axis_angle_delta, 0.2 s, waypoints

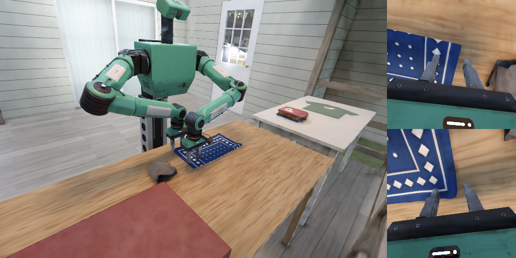R 378 -144 843, -1 5 -100, -4 -100 -5, 47. L 513 -145 845, -1 7 -100, -3 -100 -7, 46. Base. Camera 1084 -690 1391, -66 61 -44, 65 75 7

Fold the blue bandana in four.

right position: 0.0 0.0 0.0
left position: -0.1 -0.1 -0.3; rotation: -0.77 -0.63 0.12 0.2
base: 0.0 0.0 0.0
